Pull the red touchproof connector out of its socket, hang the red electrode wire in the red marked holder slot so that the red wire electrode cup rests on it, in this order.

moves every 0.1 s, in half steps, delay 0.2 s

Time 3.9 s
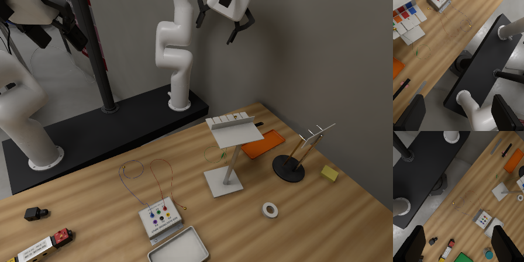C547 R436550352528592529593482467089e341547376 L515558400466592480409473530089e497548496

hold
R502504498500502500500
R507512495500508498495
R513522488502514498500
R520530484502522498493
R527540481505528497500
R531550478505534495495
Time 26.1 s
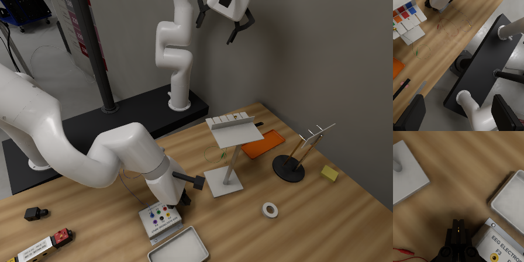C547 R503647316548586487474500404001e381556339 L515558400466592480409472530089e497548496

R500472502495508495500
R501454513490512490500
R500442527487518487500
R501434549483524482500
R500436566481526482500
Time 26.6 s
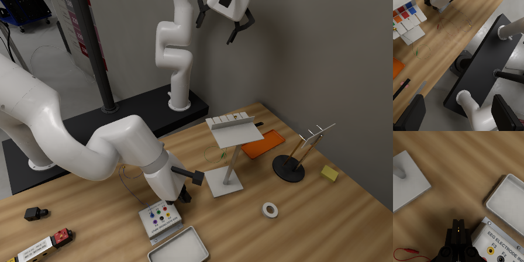C547 R503640317552583479467497406001e379551349 L515558400466592480409472530089e497548496

R498438575480528479500
R498438575480528479500
R499442578480528481500
R500440576480530481500
R499440580480530479500
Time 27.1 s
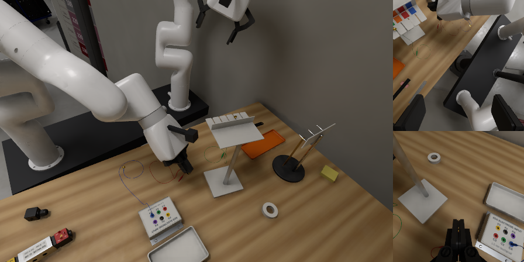C547 R502623335558567453445490417001e373545370 L515558400466592480409472530089e497548496

R500438582480528479500
R503442579480528481500
R508444574480530479500
R513444570480530479500
R524444567480530479500
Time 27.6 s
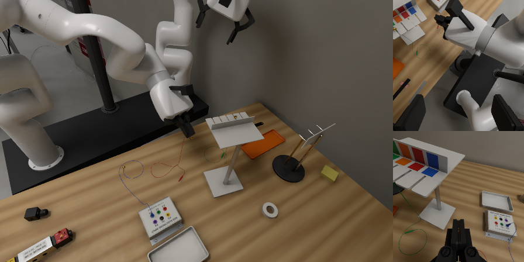C547 R503607356554545429424490436001e375546374 L515558400466592480409473530089e497548496

R543450555480530479500
R557460537480530481500
R563472514481526484500
R556484496483522486500
R537496479488514491500
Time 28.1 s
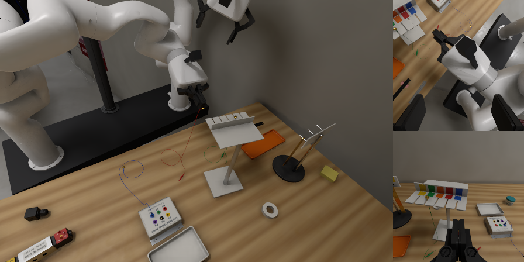C547 R514593369540523411409497458001e403558371 L515558400466592480409473530089e497548496

R519504480493508496500
R505504487
hold
R501502496500500500500
R500502498
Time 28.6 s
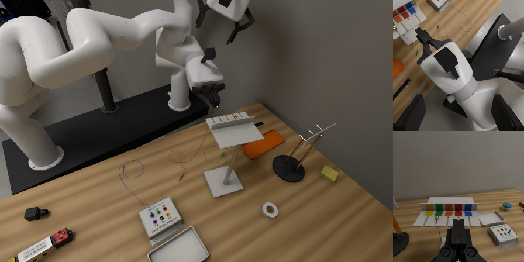C547 R520591366533514407406500467001e410563373 L515558400466592480409473530089e497548496

hold
hold
hold
hold
R504502491
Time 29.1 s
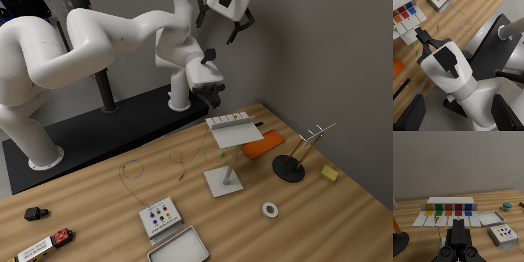C547 R520591366533514407406500467001e410563373 L515558400466592480409473530089e497548496

R508504481e506506489
R510504474
R509504475
R507504479
R507504479
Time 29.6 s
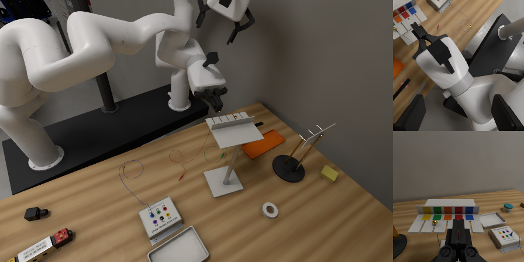C547 R522592362533514407406500467001e410564371 L515558400466592480409473530089e497548496

R506504481
R505504487
R504502491
R504502493
R502502492
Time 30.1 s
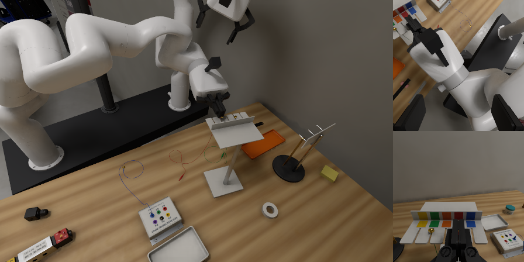C547 R523593358533514407406500467001e410564369 L515558400466592480409473530089e497548496

R501502496
hold
hold
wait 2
R500498500500500500510
R500498500500500500509
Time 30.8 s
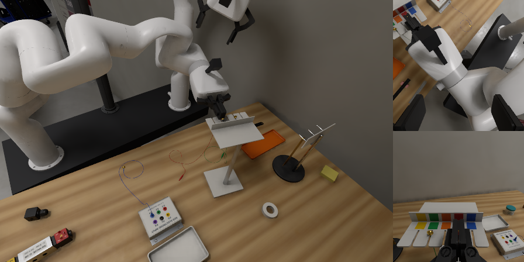C547 R524593357533514407406500467001e410564369 L515558400466592480409473530089e497548496

hold
hold
hold
hold
R499500506
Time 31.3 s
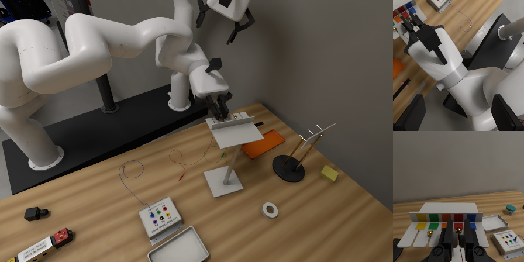C547 R524593357533514407406500467015e410564369 L515558400466592480409473530089e497548496

R495496513
R485492530500500500521
R472490545
R459492555500500500540
R450496550500502500540
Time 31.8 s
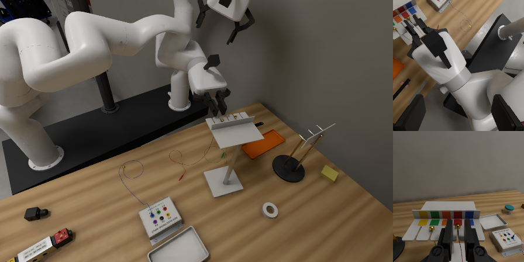C547 R521592362533514407406500467029e409563371 L515558400466592480409472530089e497548496

R453498539500502500540
R467500530500500500521
R481500512
hold
hold
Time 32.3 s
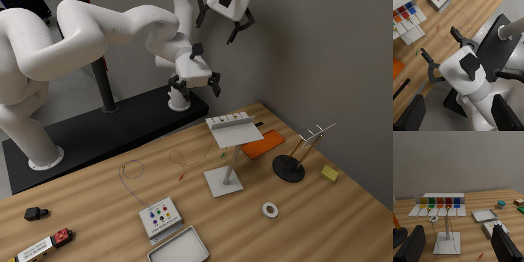C547 R511591372533514407406500467088e404559374 L515558400466592480409472530089e497548496

hold
hold
hold
hold
hold
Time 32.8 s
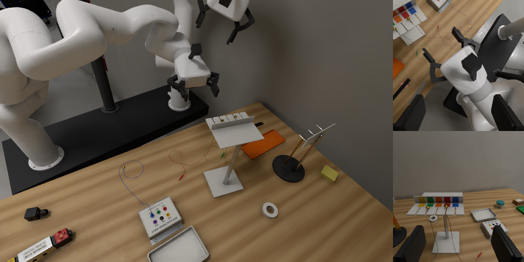C547 R511591372533514406406500467088e404559374 L515558400466592480409473530089e497548496

R500500500
hold
hold
hold
hold
